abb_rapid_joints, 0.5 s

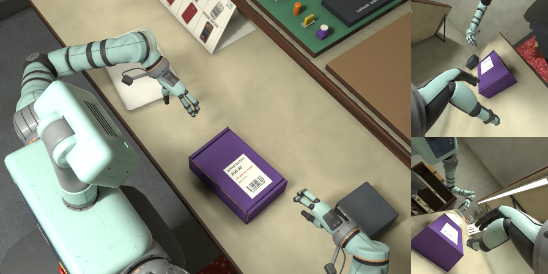R joints 46 67 -54 85 -36 77 57, 453 -197 165, -2 72 -70, -2 69 72, 30, tips 13 18 105, 18 61 106, 4 60 105. L joints 18 62 -8 123 115 -80 -7, 385 223 156, 6 -16 -99, -35 92 -17, 80, tips 13 6 104, 17 -85 105, 3 -86 105. Torso joints 295. Base. Camera -35 -471 1312, 31 42 -85, 81 -59 0
T_ROB_R: MoveAbsJ [46.3,67.1,-53.7,85.0,-35.9,76.8,56.5], vmax, fine, tool0;
T_ROB_R: g_MoveTo 30.2;
T_ROB_R: Set_thumb [13.0,17.6,104.6];
T_ROB_R: Set_index [17.6,60.6,105.7];
T_ROB_R: Set_middle [3.6,60.2,104.7];
T_ROB_L: MoveAbsJ [17.8,62.0,-8.0,122.8,115.1,-80.1,-7.1], vmax, fine, tool0;
T_ROB_L: g_MoveTo 79.5;
T_ROB_L: Set_thumb [12.7,6.4,104.2];
T_ROB_L: Set_index [17.4,-85.4,105.5];
T_ROB_L: Set_middle [3.4,-86.0,105.4];
Set_torso [295.4];
Set_base [0.0,0.0,0.0];

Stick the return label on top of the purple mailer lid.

Stop;
